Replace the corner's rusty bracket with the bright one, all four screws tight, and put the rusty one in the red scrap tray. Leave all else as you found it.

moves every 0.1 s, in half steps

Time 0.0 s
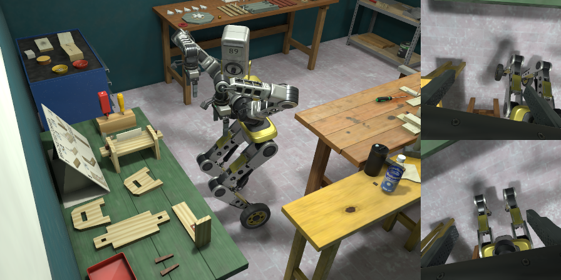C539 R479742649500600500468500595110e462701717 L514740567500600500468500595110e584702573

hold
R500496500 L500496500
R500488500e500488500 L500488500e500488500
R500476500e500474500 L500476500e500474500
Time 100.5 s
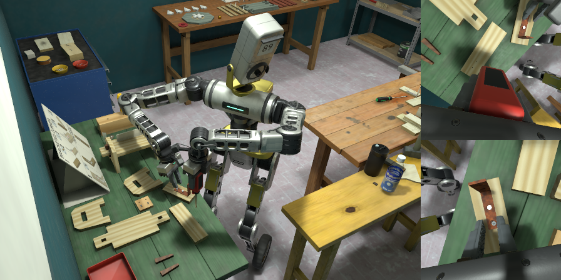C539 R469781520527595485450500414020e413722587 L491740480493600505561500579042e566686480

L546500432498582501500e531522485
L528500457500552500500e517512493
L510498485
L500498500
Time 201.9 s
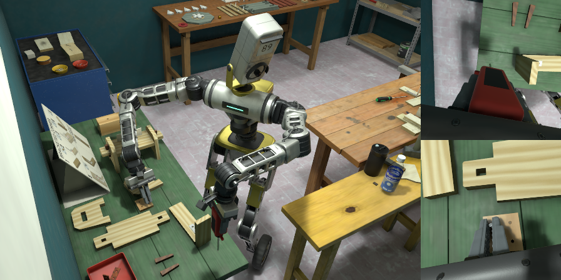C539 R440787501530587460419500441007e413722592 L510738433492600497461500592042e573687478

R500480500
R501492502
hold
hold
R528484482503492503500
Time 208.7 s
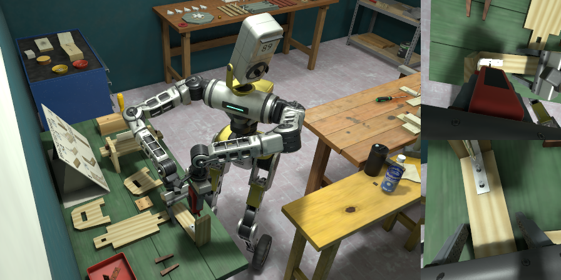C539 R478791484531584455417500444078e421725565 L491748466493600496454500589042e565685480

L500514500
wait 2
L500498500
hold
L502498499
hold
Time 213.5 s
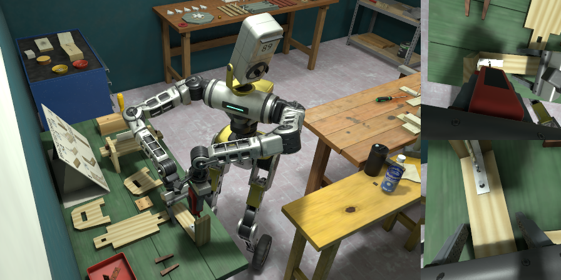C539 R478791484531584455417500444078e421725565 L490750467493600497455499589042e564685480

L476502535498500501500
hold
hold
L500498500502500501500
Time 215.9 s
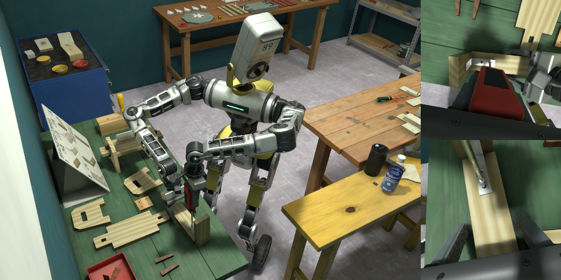C539 R478791484531584455417500444078e422725565 L486751472493600495454501589042e561686481

hold
L500546500
hold
L500548500
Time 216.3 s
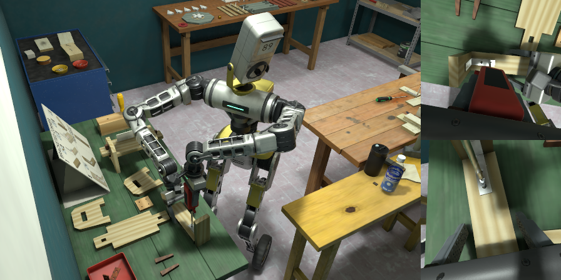C539 R478791484531584455417500444078e422725565 L486751472493600495454501589042e561686481

hold
L500550500
L500552500
hold
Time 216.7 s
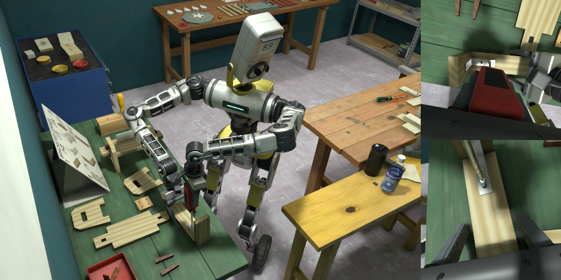C539 R478791484531584455417500444078e422725565 L486751472493600495454501589042e561686481

L500554500
hold
hold
hold
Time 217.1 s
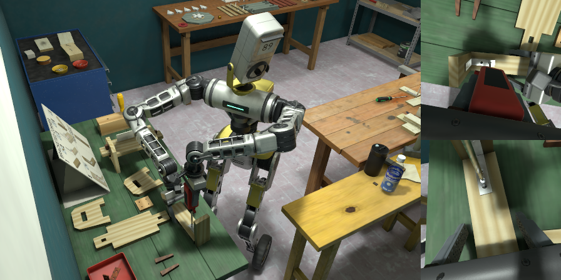C539 R478791484531584455417500444078e422725565 L486751472493600494454502589042e561686481

hold
hold
L499550498
L499548496
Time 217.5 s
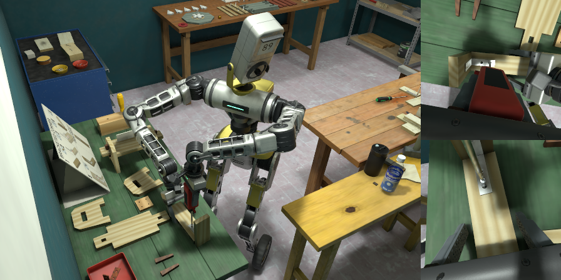C539 R478791484531584455417500444078e422725565 L486751472493600494454502589042e561686481

hold
Le501514496
hold
hold
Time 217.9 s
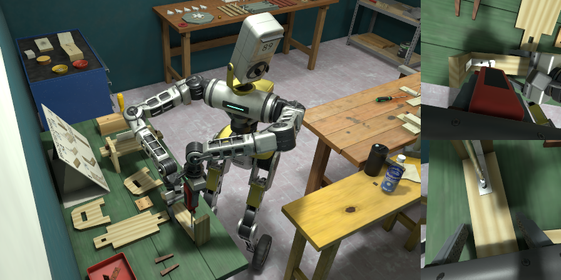C539 R478791484531584455417500444078e421725565 L486751471493600495454501589042e560685481

hold
hold
hold
hold
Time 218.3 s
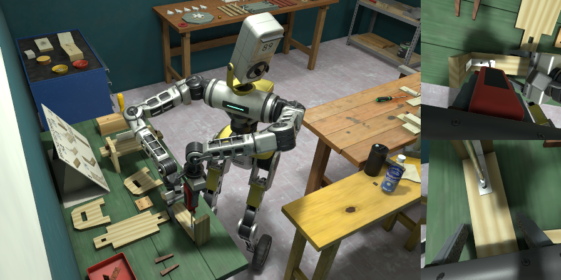C539 R478791484531584455417500444078e421725565 L486751471493600495454501589042e560685481

L501520498
L501496498
L500492500
L501492502
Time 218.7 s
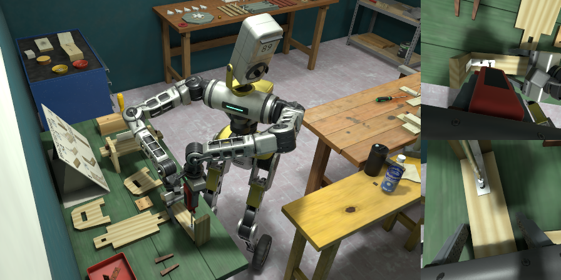C539 R478792484531584455417500444078e421725565 L486750471492600497455500589042e561685481

L501494502501500502500
hold
L500500500500500500500
hold
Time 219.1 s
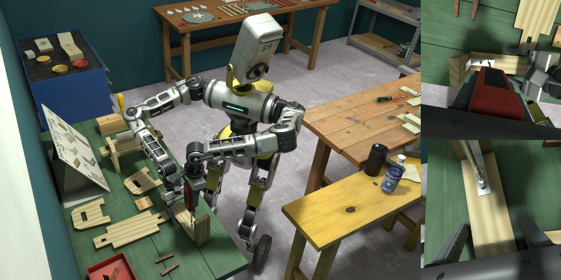C539 R478791484531584455417500444078e421725565 L486750471492600497455499589042e562685481

hold
L500500500
L500504500
L500506500498500499500
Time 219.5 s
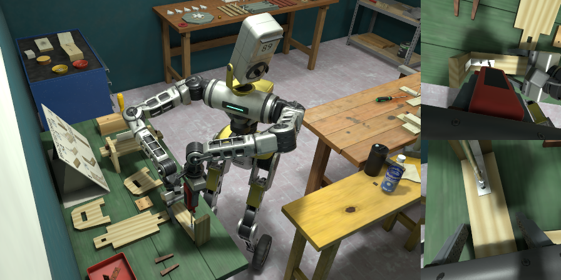C539 R478791484531584455417500444078e421725565 L486750471492600497455499589042e561685481

L500504500
hold
L500500500
L500498500
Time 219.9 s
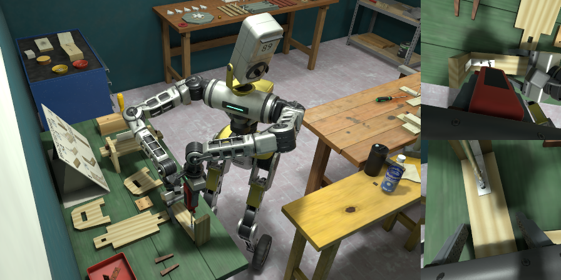C539 R478791484531584455417500444078e421725565 L486751471493600496455500589042e561685481

hold
L500496500
L500494500
hold
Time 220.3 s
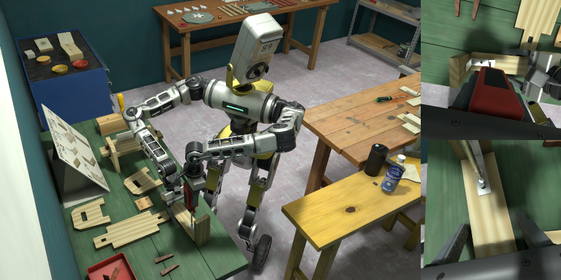C539 R478791484531584455417500444078e421725565 L486750471493600496455500589042e561685481

L500496500
L500496500
hold
hold
hold
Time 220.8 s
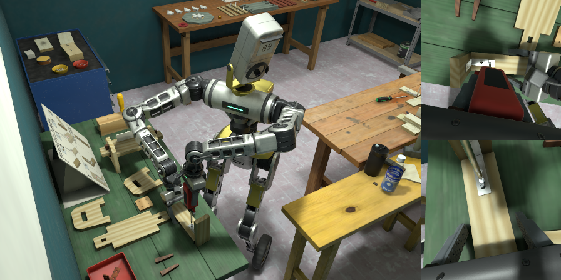C539 R478791484531584455417500444078e421725565 L486750471493600496455500589042e561685481

L501482502
R500496500 L501460502
R500476500 L500428500e503466512
R503454497500500500497 L501406498e502458516
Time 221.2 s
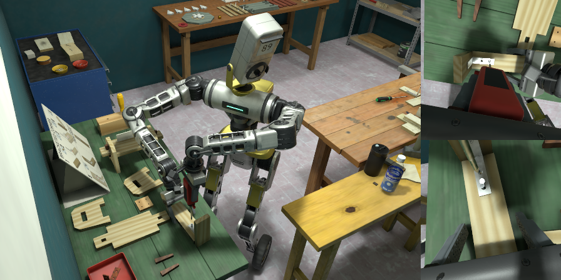C539 R478790484531584455417500444078e421724565 L486742471493600496455500589042e561681482

R515448477498500499500 L509396487e507458517
R529458453495500497497 L521404470500502500500e511468511
R543476435495500497500 L538430442e521484503
R547488429493500496497 L551458420500504500500e529500492
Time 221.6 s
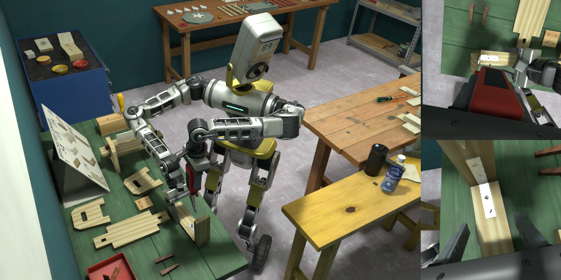C539 R483781475532582453417500444072e425721558 L490723465492600496456500590042e564675485

R531498454 L559482410500504500500e530508488
R510500483498500499497 L559494410501504502500e525512485
L557504410500504500500e520518489
R498500501500500500497 L555512413498506501500e515520488
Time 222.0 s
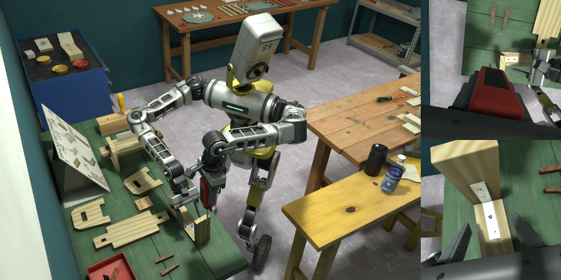C539 R487780469533581451417500444066e428722554 L502721446492600497458499591042e569678482

L548532425
R501500502500500500497 L538552442498502501500
L520572468
R498500501500500500497 L507576488
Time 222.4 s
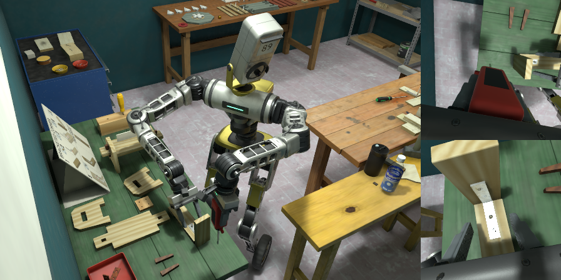C539 R487780469533581452417500444060e428722554 L511731433491600496460500592042e572684478

L500550500
R500500500500500500497 L501516502500500500500
L499498502
R500500500500500500497
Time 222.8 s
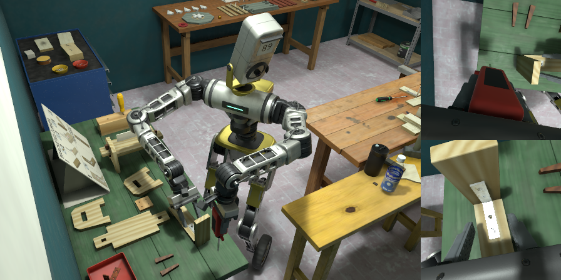C539 R487780469533581452417500443054e428722554 L511738433492600496461500592042e574687477

R500500500
R500500500500500500497
hold
R501500502500500500497
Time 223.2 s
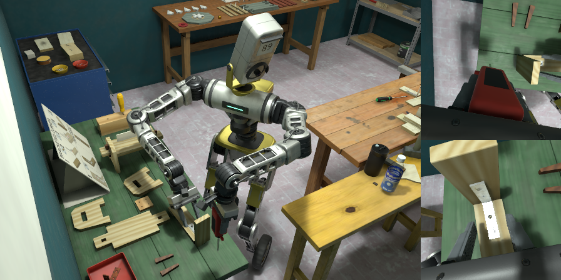C539 R487781469533581452417500443048e428722554 L510738433491600496461500592042e574688477

hold
R500500500500500500497
hold
R500500500500500500497
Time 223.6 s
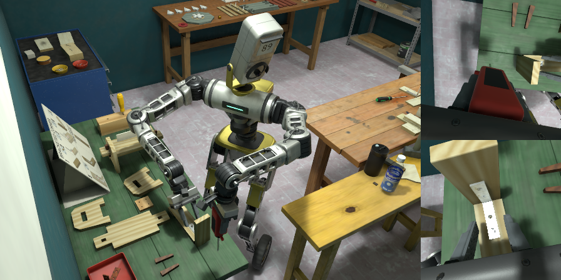C539 R487781469533581452417500443042e428722554 L510738433491600496461500592042e573687477

hold
R500500500500500500497
hold
R500500500500500500497
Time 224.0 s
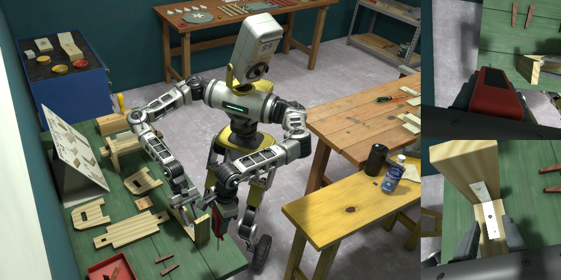C539 R487781469533581452417500444036e428722554 L510738433491600496461500592042e573687477

hold
R501500502500500500497
hold
R500498500500500500497
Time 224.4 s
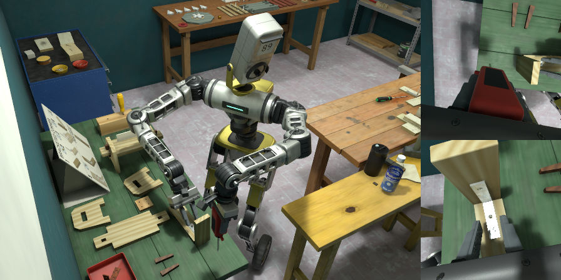C539 R487781469533581452418500443030e428722554 L510738433491600496461500592042e573687477

hold
R500500500498500501497
hold
R500504500501500502496
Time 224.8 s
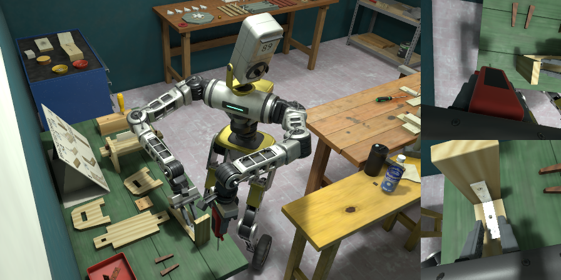C539 R487781469533581451418500443024e428723554 L510738433491600496461500592042e573687477

R500512500505500503500
R500520500505500505500
R501520502
R501514502502502499500
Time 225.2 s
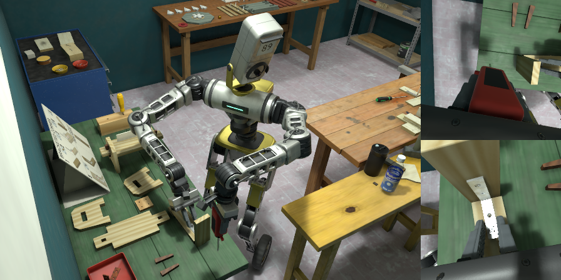C539 R487784469531583453418499443020e429723553 L510738433492600496461500592042e573687477

hold
R500502500500500500500
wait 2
R500498500
R500498500500500500497
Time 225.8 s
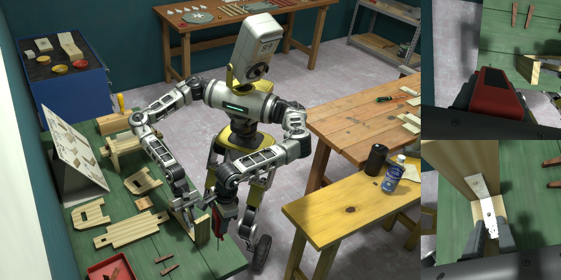C539 R487785469531583454417500444020e430724553 L510738433491600496461500592042e573687477

hold
R500498500500500500497
R500498500500500500497
R500500500500500500497
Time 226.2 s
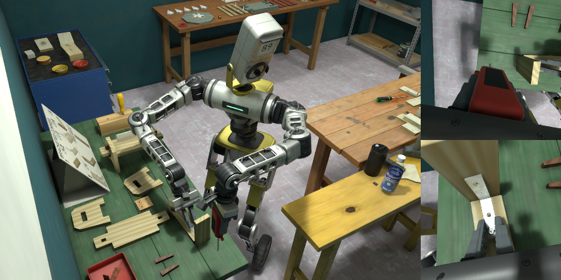C539 R487784469531583454417500444014e430724553 L510738433491600496461500592042e573687477

R500500500500500500497
R500500500500500500497
R500500500500500500497
hold
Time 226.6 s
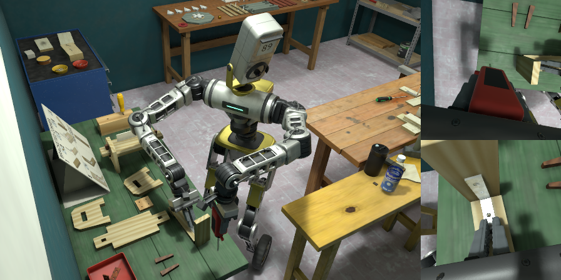C539 R487785469531583454417500444007e430724552 L510738433491600496461500592042e573687477

R500500500500500500497
hold
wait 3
R501492498502498499500
R503486495502494501500
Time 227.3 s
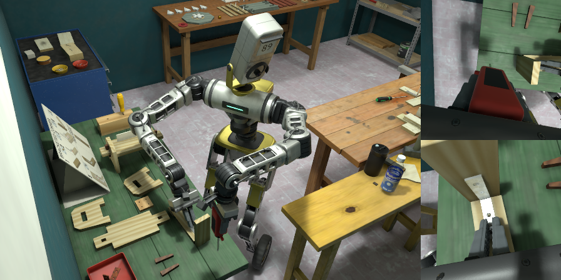C539 R487784469532583454418500443007e430723552 L510738433492600496461500592042e573687477

R506486492506486507500
R511494493511476511500
R514496492514468513500
R513498493516466512500
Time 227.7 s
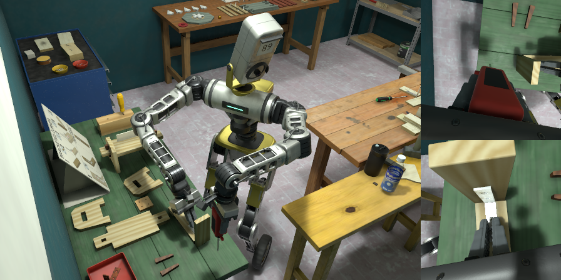C539 R489782467532588465428499431007e434721547 L510738433492600496461500592042e573687477

R510498491516468512500
R510498491514470513500
R509502494509476512500
R505504497506482509500
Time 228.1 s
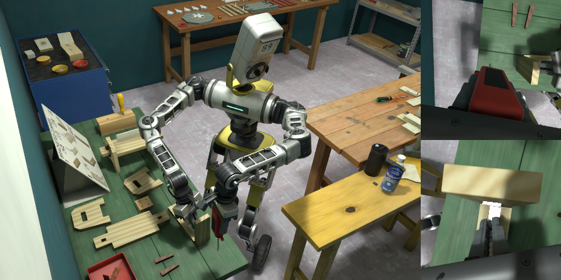C539 R491782466530594481444501417007e442720540 L510738433492600496461500592042e573687477

R502504499
R500502500502498501500
hold
R500500500
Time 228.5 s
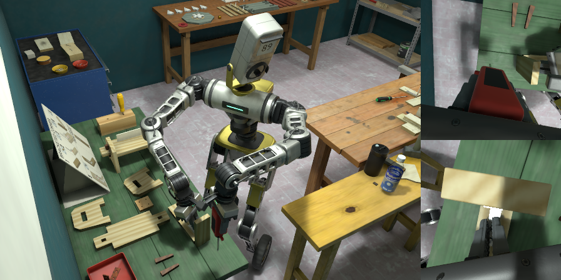C539 R492783465529594485448502415007e444720538 L510738433491600496461500592042e573687477

R500500500499500498500
R500502500497500490500
R500504500498500484500
R500506500499500488500
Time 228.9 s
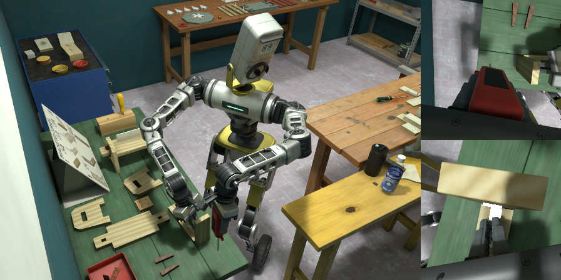C539 R492783465535592484448505415007e443722539 L510738433491600496461500592042e574687477

R500508500
R502506499499500498500
hold
hold
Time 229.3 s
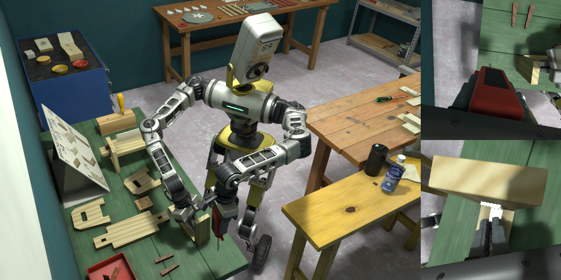C539 R492785465537591484448506415007e443723540 L510738433492600496461500592042e574687477

hold
R498500501
R498502501502498501500
R498504501
R500506500
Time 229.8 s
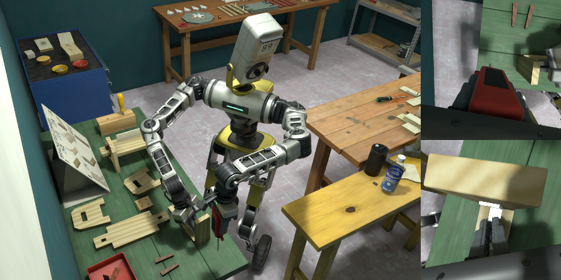C539 R492785465537592485449506414007e444723539 L510738433491600496461500592042e573687477

R500506500
R500504500
R500502500
R500502500
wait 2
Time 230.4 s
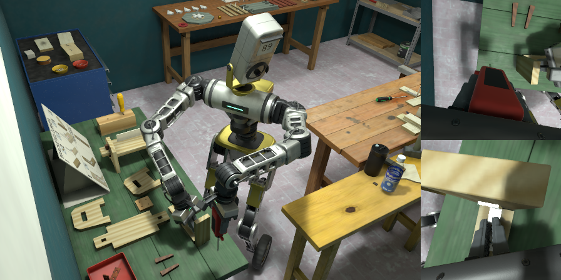C539 R492786465537592485449506414007e444724539 L510738433491600496461500592042e573687477

R500500500500516500500e491492505
R499502498498532501500
R498500499498538501500
R498500499500538500500
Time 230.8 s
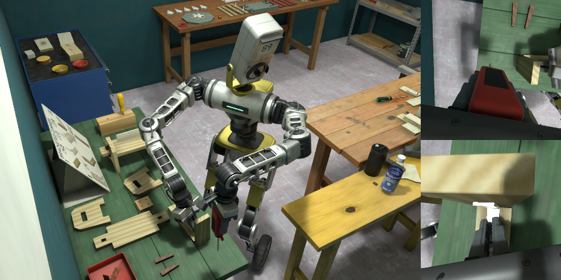C539 R491786465533592478434506425007e442723541 L510738433491600496461500592042e573688477

R498500499500538500500
R498500499500538500500
R498500499500536500500e496488501
R498500499500536500500
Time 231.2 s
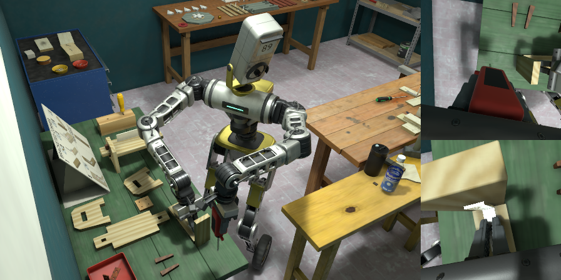C539 R491786465526592470416506446007e440721542 L510738433491600496461500592042e573687477

R498500499500538500500
R498500499500538500500
R498500499500538500500e501488498
R498500499500538500500
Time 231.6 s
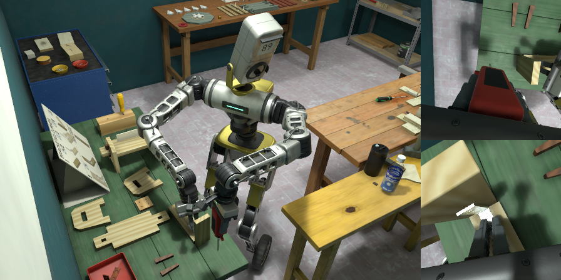C539 R490786464516592464404505471007e440719541 L510738433492600496461500592042e573687477

R498500499500538500500
R498500501499536498500
R498500501499522498500
R498500501500508500500
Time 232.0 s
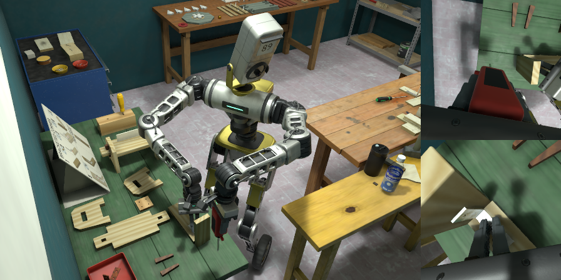C539 R490786464508592461400506494007e441718540 L510738433491600496461500592042e573687477

R500500500
hold
R500500500500500500513
hold
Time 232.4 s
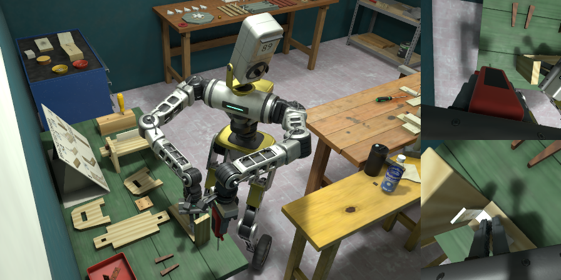C539 R490786464507592461400506495012e442718540 L510738433491600496461500592042e573687477

hold
hold
R501498502
R501486502500494500500
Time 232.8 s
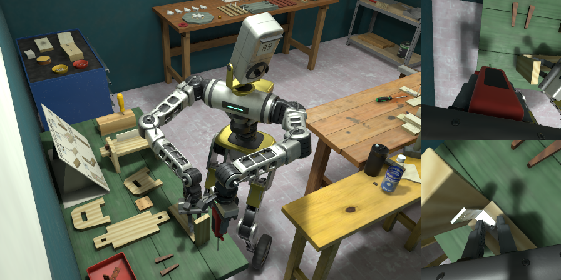C539 R490786464507592461400506495020e441718540 L510738433491600496461500592042e573687477

R500472500500488500500
R500470500500480500500
R502476499500474500500
R502488499500480500500
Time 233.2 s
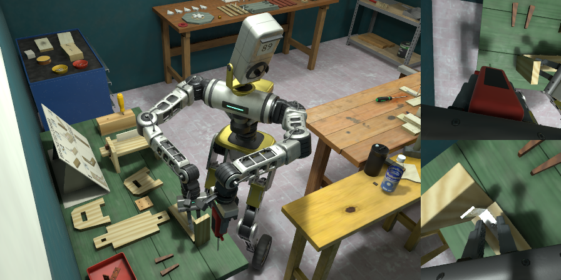C539 R490781464511592462401506484020e440716541 L510738433491600496461500592042e573687477

R502496499
hold
hold
R501504502501478502500e501496498
